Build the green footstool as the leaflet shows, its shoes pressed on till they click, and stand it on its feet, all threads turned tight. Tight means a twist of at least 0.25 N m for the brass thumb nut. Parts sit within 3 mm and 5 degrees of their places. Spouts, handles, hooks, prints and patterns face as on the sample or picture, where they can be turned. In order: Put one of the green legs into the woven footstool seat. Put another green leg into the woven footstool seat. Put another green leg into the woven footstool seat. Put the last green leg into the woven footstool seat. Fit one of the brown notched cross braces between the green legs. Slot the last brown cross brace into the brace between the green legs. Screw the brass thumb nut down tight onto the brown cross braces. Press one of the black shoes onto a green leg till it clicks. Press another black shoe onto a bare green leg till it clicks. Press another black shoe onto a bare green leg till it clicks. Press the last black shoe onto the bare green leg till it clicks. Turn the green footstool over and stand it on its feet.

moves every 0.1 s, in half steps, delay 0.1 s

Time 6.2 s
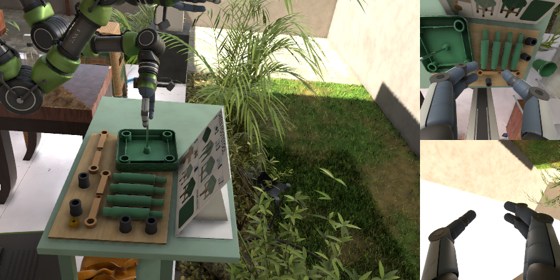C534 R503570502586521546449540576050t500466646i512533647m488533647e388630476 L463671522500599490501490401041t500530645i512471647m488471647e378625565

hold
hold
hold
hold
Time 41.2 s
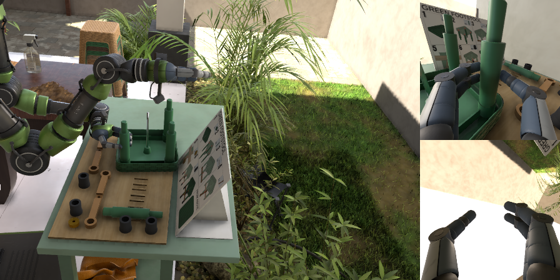C534 R501619502586520546450540576050t500466646i512533647m488533647e388679476 L440713544579499439439500421028t500523644i512478646m488478646e327688575

L497506498t500492497i500507498m500506498
L496502499t500501500i500499500m500499500
L493500500t500502500i500498500m500498500
L488500504t500503500i500497500m500497500
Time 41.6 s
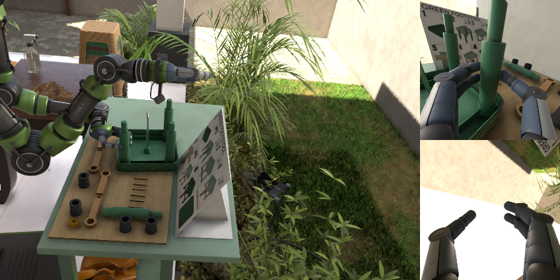C534 R502619502586520546450540576050t500466646i512533647m488533647e388679476 L440713544579500439439499421031t500525644i512477647m488477646e326688575

L475498510t500503500i500496500m500496500
L458498516499498504500t500507501i500493500m500493500
L436502506501492517500t500505501
R497500498 L422506487505488532500
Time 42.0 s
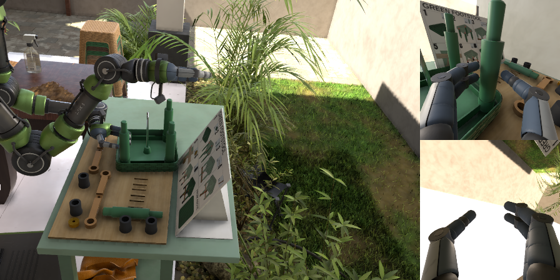C534 R502619502586520546450540576050t500466646i512533647m488533647e388679476 L438713545579501439439499421040t500529645i512472647m488472647e323688574

L424510452510488550500
L436510422516488563500i500501500m500501500
L466512399520494568500t500494499i500505499m500505499
L497512385521498569500t500498500i500502500m500503500
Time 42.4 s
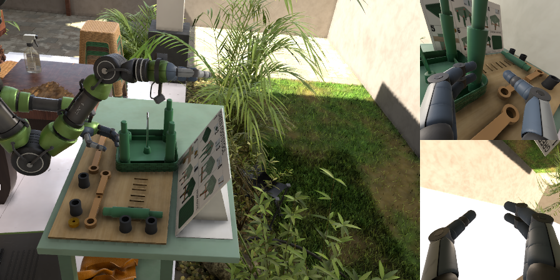C534 R502619502586520546450540576050t500466646i512533647m488533647e388679476 L427715541580521444445490417046t500532645i512469647m488469647e309685572

L528512375523500568500t500492499i500506499m500506499
L549512367521498566500t500501500i500499500m500499500
L570510362521494566500i500499500
L583508356521490566500m500498501
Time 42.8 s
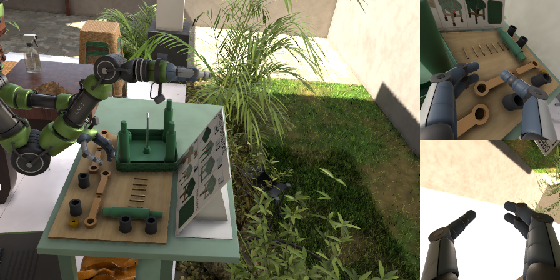C534 R502619502586520546450540576050t500466646i512533647m488533647e388679476 L428718523567555450452481415036t500527645i512473646m488473646e314686579

L596508358520484571500
L605508363521478574500
L610508374521472576500
L610506384526468577500
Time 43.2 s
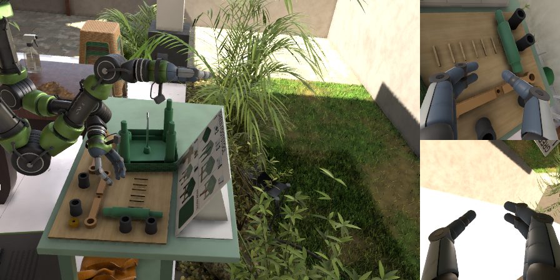C534 R502619502586520546450540576050t500466646i512533647m488533647e388679476 L440720504549577459463476410041t500530645i512471646m488471647e342687571

L601500394529466572500
L588494407531468566500
L563490426526474551500
L541490445522480536500
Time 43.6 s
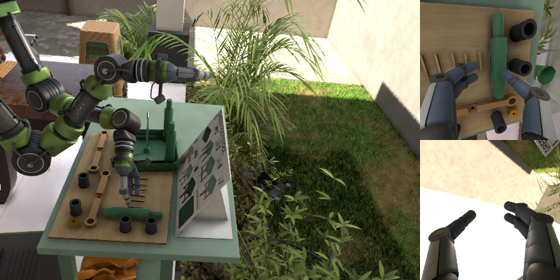C534 R502619502586521546450540576050t500466646i512533647m488533647e388679476 L456723487519595477488479403041t500530645i512471646m488471647e374675554

L521492468
hold
L502498494503498502500
hold
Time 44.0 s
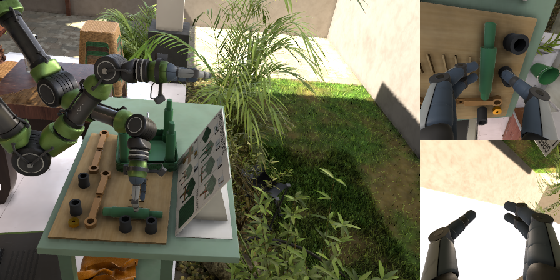C534 R502619502586520546450540576050t500466646i512533647m488533647e388680476 L463721479501599489502489401041t500530645i512471646m488471647e386663545

L498500499
L498500499500500500500
hold
L498506499
L497514501
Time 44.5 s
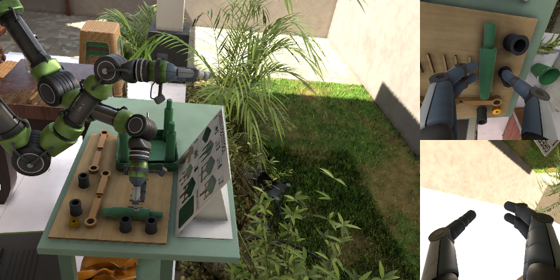C534 R502619502586520546450540576050t500466646i512533647m488533647e388680476 L463721479500599490502490401041t500530645i512471646m488471647e387663544

L497526501
L497538501
L497546501
L497546501500502500500
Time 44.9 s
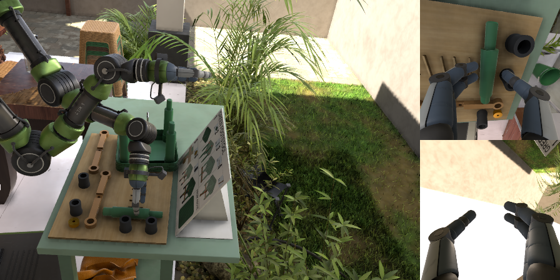C534 R502619502586520546450540576050t500466646i512533647m488533647e388680476 L463726479500599490502490401041t500530645i512471646m488471647e387663544

L497540501
L497530501t500497500i500504500m500505499
L498520499t500496500i500505500
L497512498m500505500
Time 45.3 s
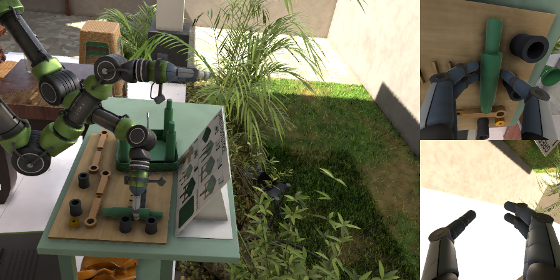C534 R502619502586520546450540576050t500466646i512533647m488533647e388680476 L463732479500599490501490401038t500528645i512473646m488473646e388662544

Lt500496500i500505500m500504500
Lt500496500i500505500m500504500
Lt500500501i500501500m500501500
Lt500489496i500509497m500509497
Lt500477491i500517494m500518494
Lt500470486i500524491m500524491
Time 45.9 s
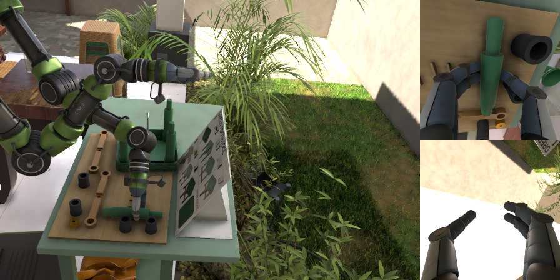C534 R502619502586520546450540576050t500466646i512533647m488533647e388680476 L463733479500599490501490401030t500524645i512477646m488477646e388661544

hold
Li500525491m500524491
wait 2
L497490501
R497502498t500505500i500496500m500496500 L499476504499500497500
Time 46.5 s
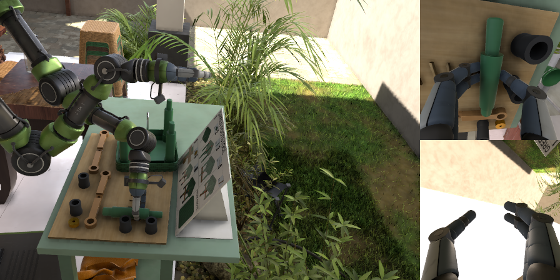C534 R502619502586520546450540576050t500466646i512533647m488533647e388680476 L463733479500599490501490401028t500523644i512478646m488478646e388661544

R489512498498500503500i500495500m500495500 L510458518498500492500
R478528500493498507500t500506500i500495500m500495500 L523440537498502482500
R459556504486496517500t500504499i500498500m500498500 L539430569498502467500
R444582509479494525500t500513496i500490498m500490498 L550424598495502453500
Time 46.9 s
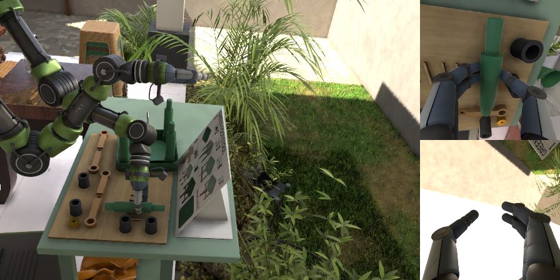C534 R500622502586523546448541575039t500472646i512528647m488528647e387680476 L465727482505599489500489401028t500523644i512478646m488478646e386664546

R428604510474492533500t500505499i500496499m500496499 L554422622491500441500
R420618512470490538500t500498501i500500501m500500501 L548420635488498435500
R415626513468486541500i500503501m500503501 L533416639485494428500
R413630512467484543500 L517412641484492427500
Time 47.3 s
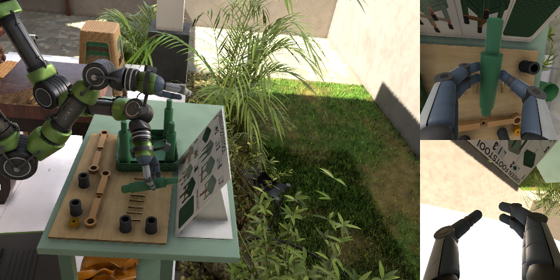C534 R490638504578543545439541568031t500476645i512524646m488524646e379683475 L474715500534592484496484401028t500523644i512478646m488478646e377674557

R411630511465482542500 L497408639483490424500
R412630509464482543500 L480406640484488422500
R411630508466480545500 L458406636489486423500
R412630507466478545500 L442408632490484424500
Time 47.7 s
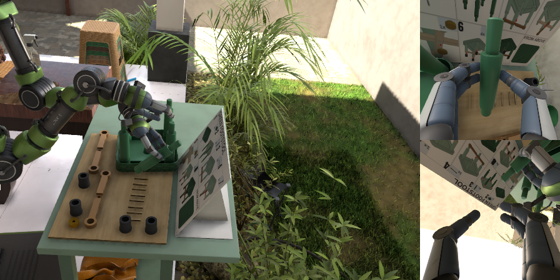C534 R476659506562567541424537554035t500474646i512526647m488526647e368686473 L475701522568570478493477403028t500523644i512478646m488478646e359684569

R411630504466476545500 L425416628495482427500
R410628505466474545500 L415428626499480430500
R410628503467472546500 L404446624505476434500
R408626502466470547500 L397466624512472438500
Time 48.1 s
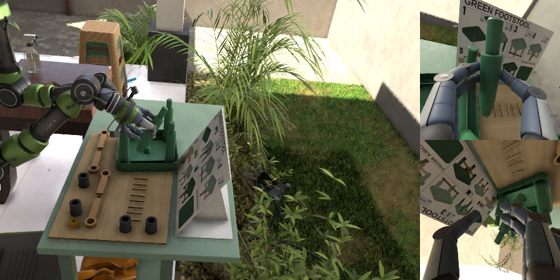C534 R462679507539586533411526538035t500474646i512526647m488526647e360687471 L465687543591538484492476403028t500523644i512478646m488478646e334688576

R406628500466470547500 L394492621519470446500
R405626499468468548500 L392516620524466453500
R403626498469468547500 L396542621528464465500
R406624498471466548500 L403560618528462475500
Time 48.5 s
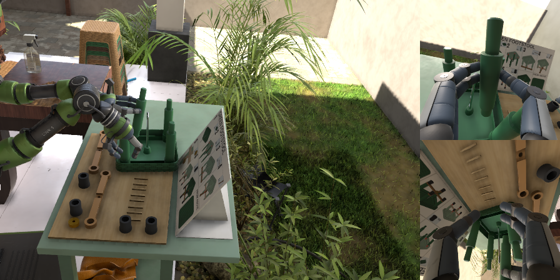C534 R448699508511597521402507520035t500474646i512526647m488526647e355688469 L449685562599511501502486401028t500523644i512478646m488478646e310685575

R408622497472468546500 L418570606524464485500
R416614497474468543500 L433570590521468490500
R430592497480474534500 L454560563515476495500
R447568496485480526500 L472544539
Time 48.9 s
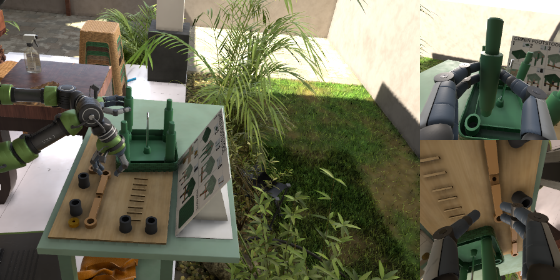C534 R435716507488599508401488505035t500474646i512526647m488526647e351688468 L438694578598502517517496402028t500523644i512478646m488478646e296681570

R469540496 L485526519
hold
R492508497498498503500 L497504501500498500500
L497500498500498500500
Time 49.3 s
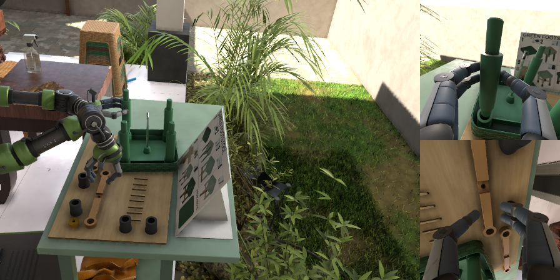C534 R428724507476597500403476498035t500474646i512526647m488526647e350688467 L435699583597500524524500403028t500523644i512478646m488478646e294680567

R498500499
hold
Lt500473488i500525490m500525491
hold
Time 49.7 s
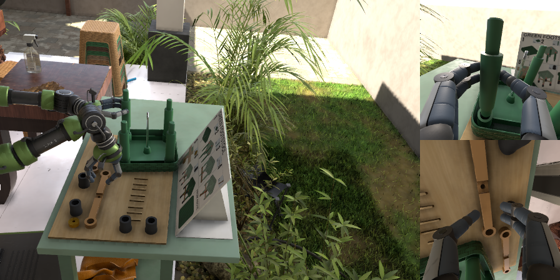C534 R428725507476597499403476498035t500474646i512526647m488526647e350688467 L434699583597500524524500403028t500523644i512478646m488478646e294680567

hold
R499500494 L499498497
L501498496
hold
hold
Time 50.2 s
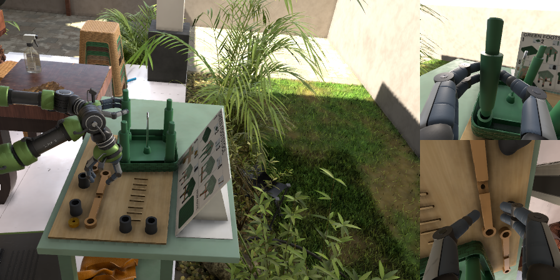C534 R428725507476597499403476498035t500474646i512526647m488526647e350688467 L434699583597500524524500403028t500523644i512478646m488478646e294680568

R499500497
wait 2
L497502498
L496504499
L496510499502500501500
L496516499
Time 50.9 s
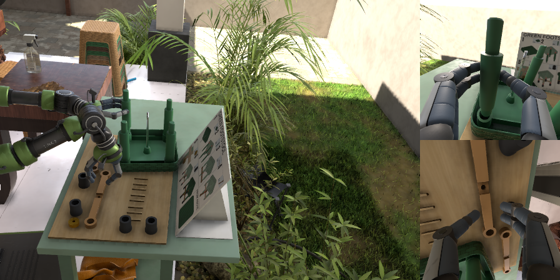C534 R428725507476597499403476498035t500474646i512526647m488526647e350688467 L434700583597500524524500403028t500523644i512478646m488478646e294680568

L497522498
L498528499
L498532499
L498542499
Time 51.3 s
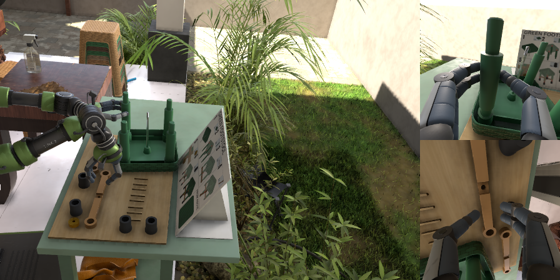C534 R428725507476597499403476498035t500474646i512526647m488526647e350688467 L434702583597500524524501403028t500523644i512478646m488478646e294680568

L497548498
L497552498t500472487i500524491m500524491
L496552499
L496548499
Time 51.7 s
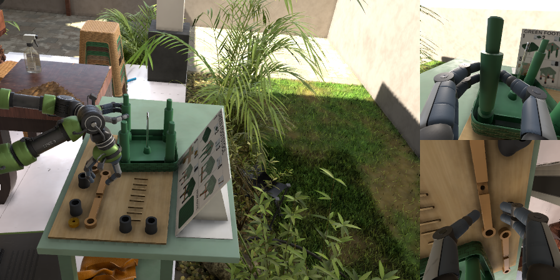C534 R428725506476597499403476498035t500474646i512526647m488526647e350688467 L434705583597498524524501403028t500523644i512478646m488478646e296680568

hold
hold
hold
hold
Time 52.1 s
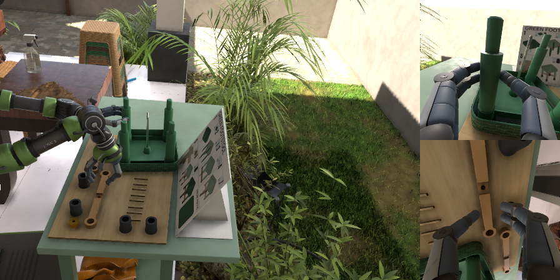C534 R428725506476597499403476498035t500474646i512526647m488526647e350688467 L434708583597498524524501403028t500523644i512477646m488478646e297681568

L497522498
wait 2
L497524498
L497526498
L497528498
L496530499
hold
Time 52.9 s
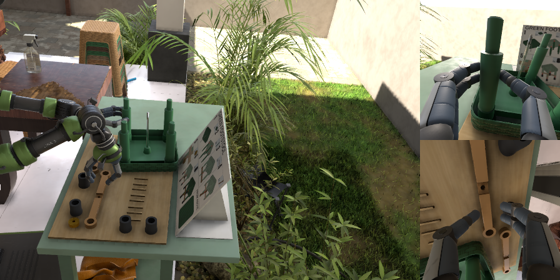C534 R428725506476597499403476498035t500474646i512526647m488526647e350688467 L435709583597498524524501403028t500523644i512477646m488478646e297681568

L494528498
hold
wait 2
L496524499
L496518499
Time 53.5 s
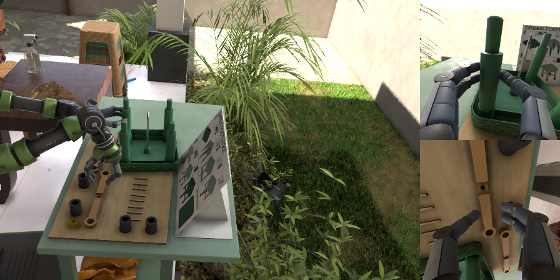C534 R428725506476597499403476498035t500474646i512526647m488526647e350688467 L434709583597498524524501403028t500523644i512477646m488478646e297681568

L496512499
L494504498
L490502501
L487500506
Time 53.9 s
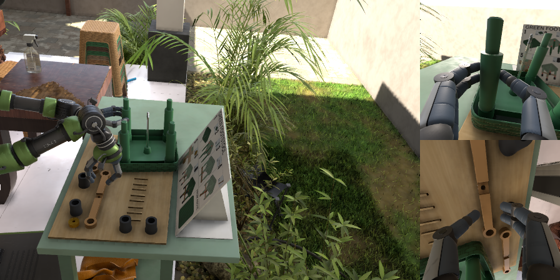C534 R428725506476597499403476498035t500474646i512526647m488526647e350688467 L434709583597499524524501403028t500523644i512477646m488478646e297681568

L480500508
L476500511
L478502512
L482502510
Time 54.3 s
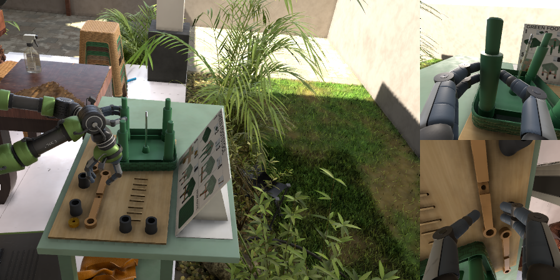C534 R428725506476597499403476498035t500474646i512526647m488526647e350688467 L432709585597500524524501403028t500523644i512478646m488478646e295680566

hold
hold
hold
hold
R498508499 Lt500485495i500513496m500513496
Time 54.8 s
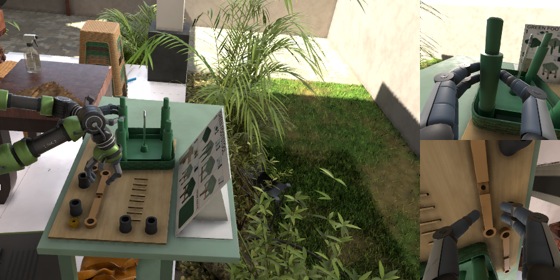C534 R428725506476597499403476498035t500474646i512526647m488526647e350688467 L431709586597500524524501403028t500523644i512478646m488478646e294680564

R497518501 Lt500501500i500501500m500501500
R497532501 L497504498t500501500i500499500m500499500
R498542503 L495504497t500502500i500497500m500497500
R499544502 L489502495t500502500i500496500m500496500
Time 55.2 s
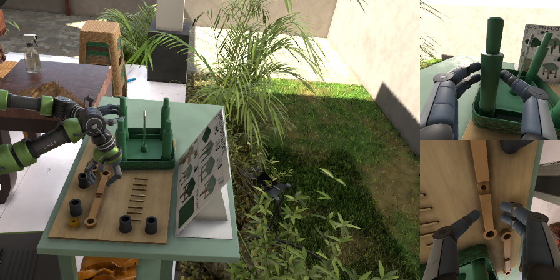C534 R428728507476597499403476498035t500474646i512526647m488526647e350688467 L431709586597500524524501403033t500526644i512476647m488476647e294680564

R497540501t500504500i500496500m500496500 L481502492t500506500i500493500m500493500
R498530499t500505500i500495500m500495500 L469498489t500506501
R498520499t500505500i500495500m500495500 L458498487t500504501
Rt500505500i500495500m500495500 L458498487m500498500
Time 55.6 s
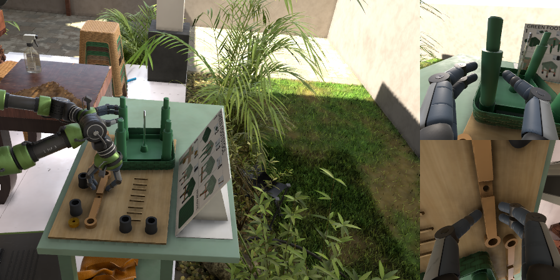C534 R428733507476597499403476498029t500477645i512523647m488523647e349688466 L428709585597501524524501403043t500531645i512470647m488471647e293679564

R495510497t500504500i500495500m500495500 L464500489
Rt500504500i500495500m500495500 L477500492
Rt500499501i500499500m500499500
Rt500510497i500492497m500492497
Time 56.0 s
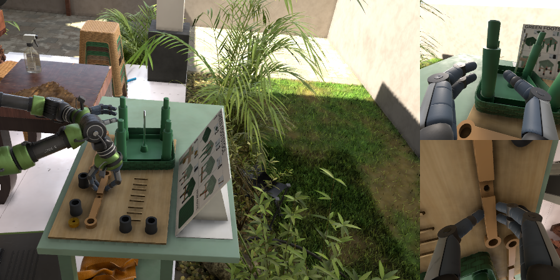C534 R428733507477597499403477498019t500482645i512518647m488518647e349688466 L423709584597501524524501403046t500532645i512469647m488469647e288676562

Rt500521491i500483493m500483493
Rt500528484i500476489m500476489
Rt500527485
Ri500476489m500476489
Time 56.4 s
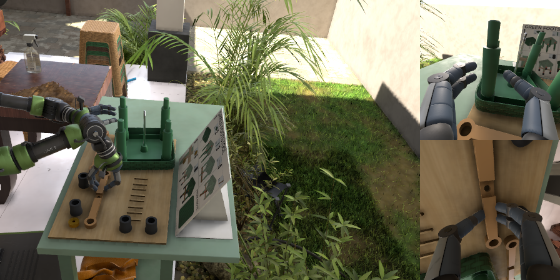C534 R428734507476597499403476498016t500485644i512517646m488517646e349688466 L422709584597501524524501403046t500532645i512469647m488469647e288676562

R499494497t500525487
R501484498500502500500
R513460499501506498500
R528438502499512497500
R550416511499520497500
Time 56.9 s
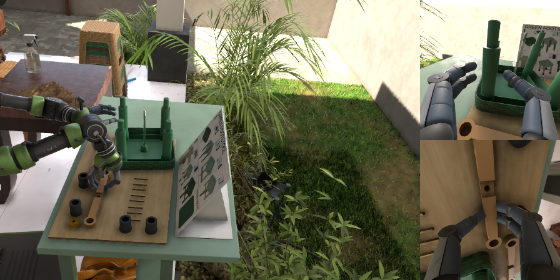C534 R428732507476597500403476499015t500485643i512517646m488517646e349688467 L422709584597501524524501403046t500532645i512469647m488469647e288676562

R570404525499528494500
R584398543497532493500
R589398561497534493500
R585400582497532493500
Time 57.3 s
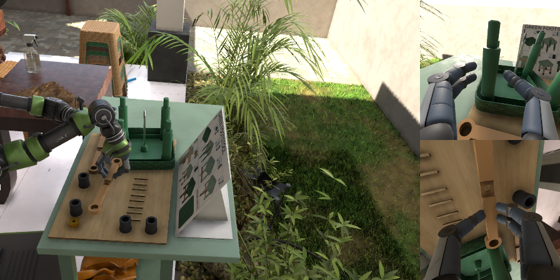C534 R438719510479598502403478511015t500485643i512517646m488517646e360687472 L422709584597501524524501403046t500532645i512469647m488469647e288676562

R577402594498530492500
R567406609497528491500
R558410615497526491500
R550414624496526492500
